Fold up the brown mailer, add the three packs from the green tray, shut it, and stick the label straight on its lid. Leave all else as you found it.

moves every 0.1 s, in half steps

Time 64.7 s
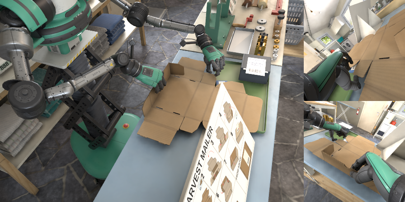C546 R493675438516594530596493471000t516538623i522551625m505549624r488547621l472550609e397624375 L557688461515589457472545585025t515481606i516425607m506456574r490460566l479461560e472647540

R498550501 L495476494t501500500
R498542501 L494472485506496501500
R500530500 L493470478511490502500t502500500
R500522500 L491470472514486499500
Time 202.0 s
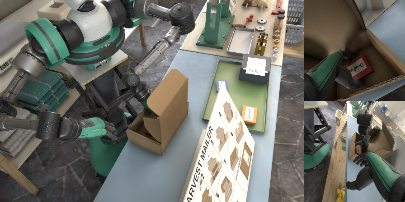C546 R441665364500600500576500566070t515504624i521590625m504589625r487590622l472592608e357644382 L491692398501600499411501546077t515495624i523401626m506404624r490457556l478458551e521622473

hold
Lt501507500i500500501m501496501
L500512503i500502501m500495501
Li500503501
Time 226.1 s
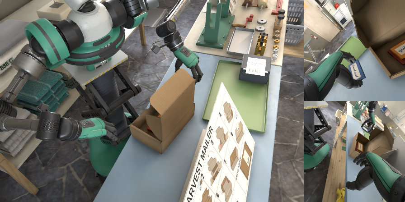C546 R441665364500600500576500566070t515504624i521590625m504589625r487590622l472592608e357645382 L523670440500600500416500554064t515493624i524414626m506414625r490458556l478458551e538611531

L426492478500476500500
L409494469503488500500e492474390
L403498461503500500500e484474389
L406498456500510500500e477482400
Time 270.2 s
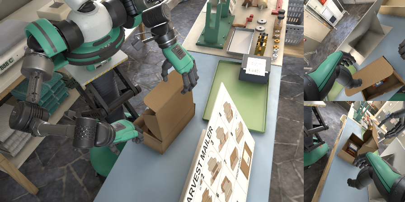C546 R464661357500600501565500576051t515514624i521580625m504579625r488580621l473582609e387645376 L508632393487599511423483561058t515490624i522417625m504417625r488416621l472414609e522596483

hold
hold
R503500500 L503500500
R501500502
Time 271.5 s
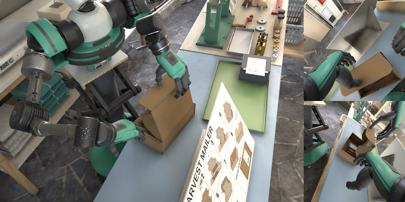C546 R465661357500600500565500576069t514505624i521589625m504589625r488590621l472591608e388645376 L503641396487599511423483561058t515490624i522417625m504417625r488416621l472414609e524598485

L479520518
L481522514t500500501
L484520512
L484520512
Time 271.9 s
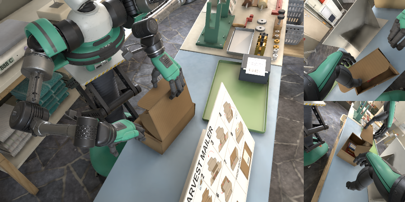C546 R465661357500600500565500576070t515505624i521589625m504589625r488590621l472592608e388645376 L499646400487599511423483561058t515489625i522417625m504417625r488416621l472414609e526599486

L481522514
L480528517
L480530517499500498500
L479532516498500497500i499500501
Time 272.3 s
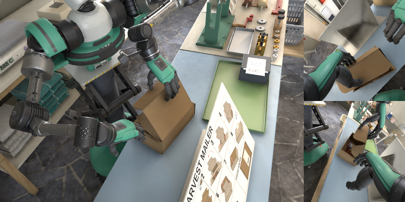C546 R465661357500600500565500576070t515505624i521589625m504589625r488590621l472592608e388645376 L495651403488599510422485561059t515491625i522416625m504416625r488416621l472414609e527600487

L478536517492500489500t500497499i499503500r500504500l500504500
L479538518484500479500t500493499i500505500m500502500r500506500l500506500e498494501
L484532515484500479500e497492500
L489526508487500482500t500493500i500504500m500503500r500504500l500504500e496496495
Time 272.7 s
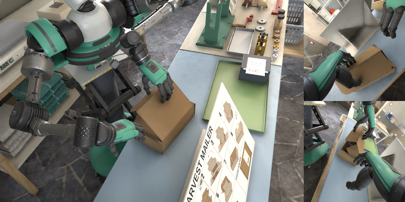C546 R465661357500600500565500576070t515505624i521589625m504589625r488590621l472592608e388645376 L491658406501600499421502562055t515488624i521419625m504417625r488422621l472420609e526600487

L495516504493500490500t500493500i500504500m500504500r500503500l500503500
Li500504500r500503500l500503500
L502502499500500500500t500496500i500503500
Lt500497500i500501500
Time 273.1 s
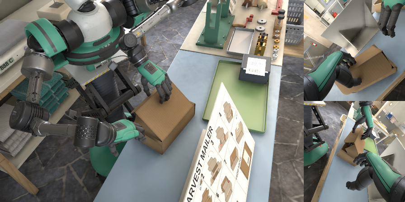C546 R465661357500600500565500576070t515505624i521589625m504589625r488590621l472592608e388645376 L491660406504600497422505562051t515487625i521422625m504420625r488425621l472423609e526600486

Lt500498500m500501500
Lt500499500i500499500
R498498501
R497498500 Lt501500500
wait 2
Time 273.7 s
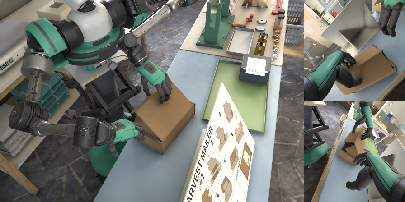C546 R465661357500600500565500576070t515505624i521589625m504589625r488590621l472592608e387645376 L491660406504600497422505562052t515487625i521421625m504420625r488425621l472423609e526600486

hold
R538502514
R578504526
R595504533500502500500
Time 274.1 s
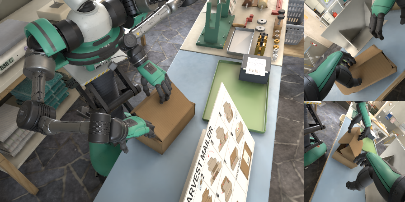C546 R475662360500600501565500576070t515505624i521589625m504589625r488590621l472592608e394644376 L491660406504600497422505562053t515488625i521421625m504420625r488425621l472423609e526600486

R594504534
R591506531499502498500 Lt500499500
R591504531499502498500
R591504531499502498500
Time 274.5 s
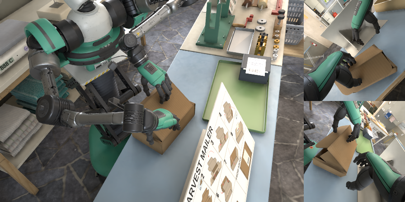C546 R496663367500600501566500575070t515505624i521589625m504589625r488590621l472592608e410642379 L491660406504600497422505562053t515488624i521421625m504420625r488425621l472423609e526600486

R589508531499504498500
R572524528
R551542524 Lt500499500m500499500
R524556515
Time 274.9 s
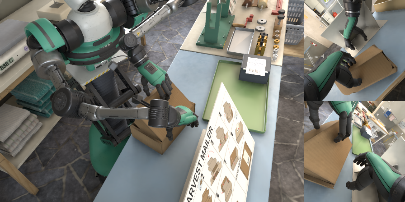C546 R510669373500600501568500574070t515505624i521589625m504589625r488590621l472592608e422640385 L491660406504600497422505562053t515488625i521421625m504420625r488425621l472423609e526600486

R502562509
R489554508
R486540511
R484520512
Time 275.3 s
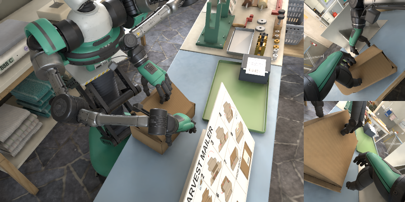C546 R507680375500600500568500574070t515505624i521589625m504589625r488590621l472592608e419647385 L491660406504600497422505562053t515488624i521421625m504419625r488425621l472423609e526600486

R484506512
R490500507e491514502
Re500508503
hold
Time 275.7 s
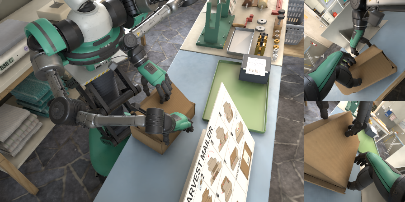C546 R506680376500600500568499574070t515505624i521589625m504589625r488590621l472592608e416650385 L491660406504600497421505562053t515488624i521421625m504419625r488425621l472423609e526600486

hold
L500502497
L502504493
L506504491
L508504491
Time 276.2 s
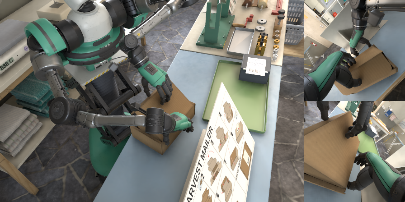C546 R506680376500600500568499574070t515505624i521589625m504589625r488590621l472592608e416650385 L492660405504600497421505562054t514489624i521421625m504419625r488425621l472423609e526600486

L508506491502500503500
L510506490504500505500
L511506492504500505500
L510508493502500503500
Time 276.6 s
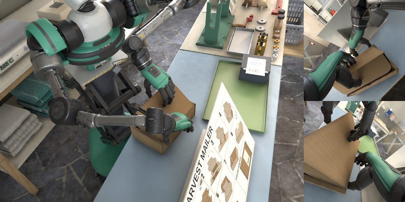C546 R506680376500600500568499574070t514505624i521589625m504589625r488590621l472592608e416650385 L493661403502600499421502562056t514491624i521421625m504419625r488425621l472423609e526601486

Rt501500501i500500501 L510508493502500503500
L510508493504500505500
L503512498499500498500
Rt501500500i501500500 L497516502493500490500
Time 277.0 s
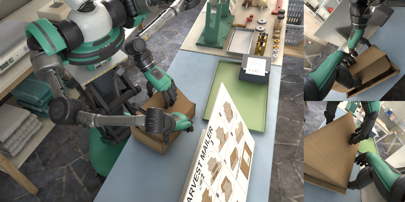C546 R506680376500600500568499574071t514504625i521590626m504589625r488590621l472592608e416650385 L495662402499600501422498562057t514492624i521421625m504419625r488425621l472423609e527603485

Ri501501500 L494518505489500486500
Rt501506500i500498500m500498500 L494516505488500487500m500501500e494492495
Rt501513500i500495500m500496500 L494516505489500488500
Rt501513500i500494500 L494514505490500487500
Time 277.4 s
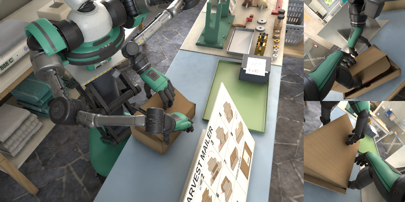C546 R506680376500600500568499574064t515509625i521588626m504588625r488590621l472592608e416649385 L494666403509599493422511562057t514492624i521421625m504419625r488425621l472423609e526602484

Rt501506500m500499500 L494514505492500489500
Rt500498500i500499500 L494514505492500489500
Rt500495500i500501500m500502500 L494514505489500486500
Rt500494500 L490516507488500484500
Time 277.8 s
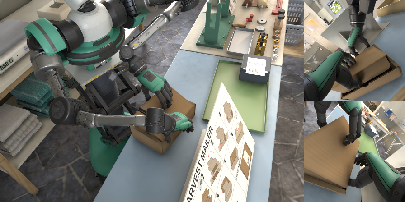C546 R506680376500600500568499574058t515514625i520585626m504587625r488590621l472592608e416650385 L493669404518597486424523561057t514492624i521420625m504419625r488425621l472423609e524602482

Rt500494500i501502500 L489516508489500486500
Rm500501500 L489512508490500487500
Rt500496500 L494508505493500490500
Ri500501500
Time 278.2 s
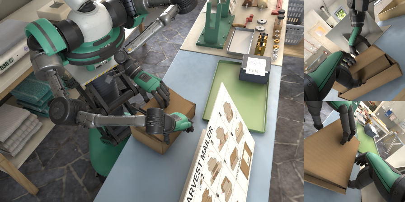C546 R506680376500600501568499574065t515508625i521587626m504588625r488590621l472592608e416650385 L491671405527594479427534559057t514492624i521420625m504419625r488425621l472423609e522603479

hold
Ri500501500m500501500
Rt501499500 L500500500501500502500t500497500m500501500
Ri500501500 L495500504506500508500t500499500m500501500
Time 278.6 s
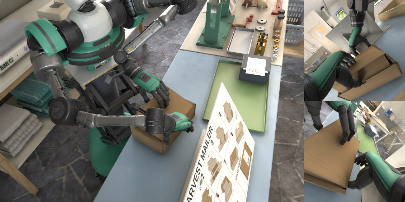C546 R506680376500600501568499574067t515507625i521587626m504589625r488590621l472592608e416650385 L491671405526594480426533559057t514492624i521420625m504418625r488424622l472423609e522603479

L492502506510500513500t500501500i500499500m500499500r500499500l500499500
Rt500499500 L490502507512500516500t500502500i500499500r500499500l500498500e506500508
Rt500498500i500501500 L490502507513500518500t500503500i500498500m500499500r500498500l500497500e508500511
L492506506517500522500i500498500m500499500r500497500l500497500e514506515
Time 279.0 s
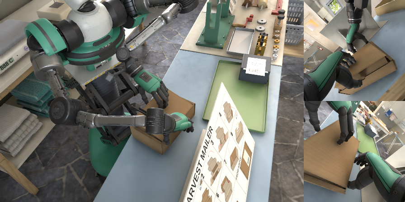C546 R506680376500600500568499574069t515505625i521588626m504589625r488590621l472592608e416649385 L489671407514598489423518561062t514493624i521418625m504414626r488423622l472421609e524603481

L495510504519500526500t500501500i500498500
L500510500518500524500m500502500
L503508498516500521500
L503510498513500518500m500503500
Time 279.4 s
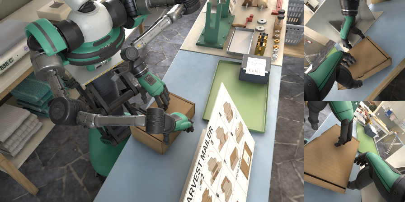C546 R506680376500600500568499574070t515505625i521589626m504589625r488590621l472592608e416650385 L488674407497600502422497562064t514494624i521416625m504414625r488421621l472420609e527606483

L503510498512500516500m500503500
L502508499511500514500
L500514500512500513500
L500516503510500510500
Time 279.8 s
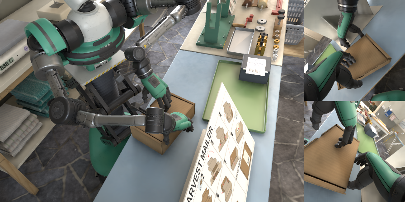C546 R506680377500600500568499574070t515505625i521589626m504589625r488590621l472592608e416650385 L489673407489599508422487561063t514494624i521417625m503415625r488421621l472420609e528608484

L498520504509500508500m501502501
L498520504
hold
hold
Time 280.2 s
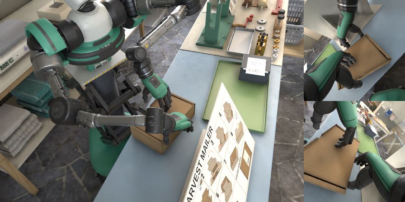C546 R506680377500600500568499574070t515505625i521589626m504589625r488590621l472592608e416650385 L489673407487599509422484561063t514494624i521417625m504416625r488421621l472420609e528608484

R507478492t500504500i500496500m500494501r500494500l500493501 L498492504t501494500i500506501m500506501r500505500l500506500
R510454487t500510500i500491500m500489501r500488500l500487501 L503466508504498502500t501488500i500512501m500511501r500510500e500478510
R503434488t500511500i500490500m500488500r500488500l500487500 L526454518501488494500t501488500m500512500r500505500l500505500
R486424488t500510500i500490500m500494500r500495500l500496500 L545464533499478486500t500488500i500506500m500507500r500505500l500505500
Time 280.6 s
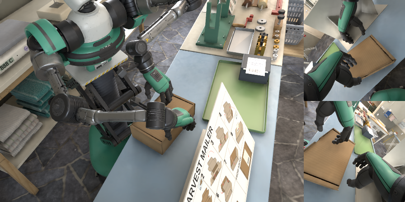C546 R506670374501600501568499574050t515514625i521580626m504578626r488578621l473578609e419645384 L492667410489599510419486556040t515483624i521428626m504427625r488428622l472425609e528605487

R463430481t500503500i500495500m500495500r500495500l500498500 L556480541497474480500t500490500i500505500m500506500
R444446472t500502500i500496500m500497500l500499500 L561490541496474478500t500497499i499504499m500502499r500503500
R432462464t500504499i500496499m500498499 L563494540496472478500t501487497i499511498m500506499
R427468460t501519496i500489498m500495498 L563496540496472478500t499500500i500501500m500501500e507488525
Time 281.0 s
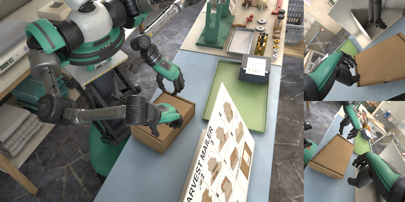C546 R496659369501600500568499574042t515517625i521574626m504575625r488575621l473577609e411641380 L505665418502600506409499541028t515475624i521434625m504431625r488431622l472429609e531602493

R425472461t500502500i500499500m500499500 L563496540496472478500t500490498i500504499m500503499e504488522
R429474466i500503501m500501501 L561496541497472477500t499504502i500495501m500499501e504492519
R456484478m500502501 L561496541497472477500t500503501e506492521
R486494491 L563496540496472478500m500499501e502488519
